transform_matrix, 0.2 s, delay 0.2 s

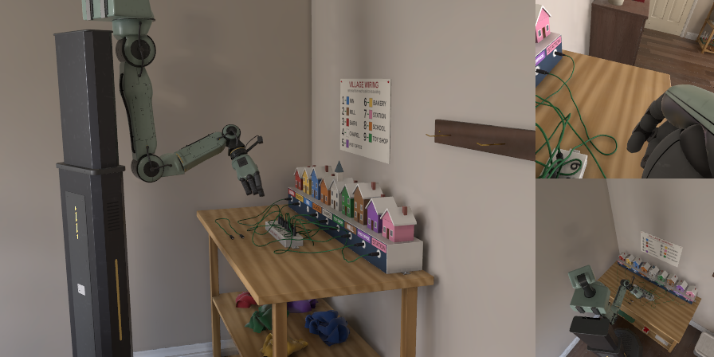R 424 -259 182, 33 -21 -92, -64 -76 -6, 24, tips 22 26 129, 22 86 130, 8 53 90, -13 48 80. Base. Camera -1096 -1793 613, 70 69 -17, 70 -71 -2
matrix: 0.693 -0.643 0.326 0.424 -0.611 -0.764 -0.206 -0.259 0.382 -0.056 -0.923 0.182; gripper: 0.024; thumb: 0.022 0.026 0.129; index: 0.022 0.086 0.130; middle: 0.008 0.053 0.090; ring: -0.013 0.048 0.080
base: 0.000 0.000 0.000

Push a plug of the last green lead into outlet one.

matrix: 0.672 -0.682 0.291 0.387 -0.636 -0.731 -0.246 -0.167 0.380 -0.020 -0.925 0.119; middle: 0.008 0.053 0.089
